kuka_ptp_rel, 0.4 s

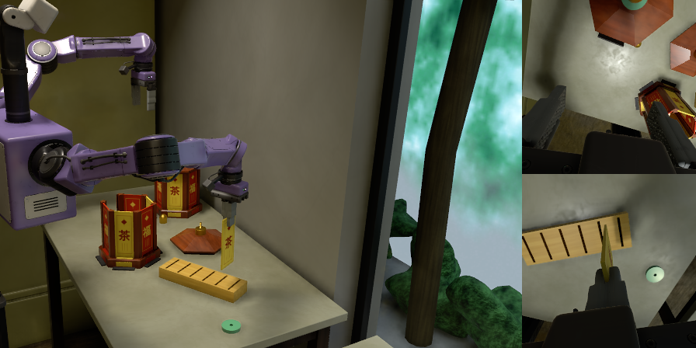R joints 141 65 32 104 -46 -91 34, 481 -380 233, 1 0 -100, 35 -94 0, 3. L joints 140 26 40 65 -5 -113 57, 580 259 437, 0 0 -100, 0 -100 0, 94. Torso joints 803. Base. Camera -452 -1529 885, 64 70 -32, 75 -66 5

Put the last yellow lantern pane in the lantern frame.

R: PTP_REL {A1 5.09, A2 -6.18, A3 3.35, A4 9.06, A5 6.12, A6 0.12, A7 11.86}
R: GRIP(0.5)
L: PTP_REL {A1 0.06, A2 0.06, A3 -0.01, A4 0.27, A5 -0.15, A6 0.21, A7 0.02}
SET_torso({t1 1.0})
